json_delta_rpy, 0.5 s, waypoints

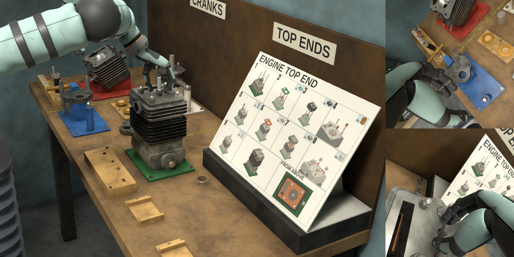R 579 -64 1010, 0 -1 -100, 87 -49 0, 27, tips 13 19 104, 20 59 105, 6 59 105. L 455 231 1047, -1 -42 -91, 0 -91 42, 32, tips 13 -16 105, 20 -61 105, 5 -62 105. Base. Camera 96 -1165 1477, 42 79 -44, 89 -46 2

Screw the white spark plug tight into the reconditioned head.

{"right": {"position": {"x": -1.3, "y": -1.6, "z": -0.6}, "rotation": {"roll": 0.1, "pitch": -0.1, "yaw": 36.1}, "thumb": {"thumb_x": 0.0, "thumb_y": 0.3, "thumb_z": 0.0}, "index": {"index_x": 0.2, "index_y": 0.5, "index_z": 0.1}, "middle": {"middle_x": 0.1, "middle_y": 0.0, "middle_z": 0.0}}, "left": {"position": {"x": 0.0, "y": -1.8, "z": 0.4}, "rotation": {"roll": 0.1, "pitch": 0.0, "yaw": 0.0}, "thumb": {"thumb_x": -0.4, "thumb_y": 0.3, "thumb_z": 0.0}, "index": {"index_x": 0.2, "index_y": -0.2, "index_z": 0.4}, "middle": {"middle_x": -0.1, "middle_y": -0.3, "middle_z": -0.1}}}
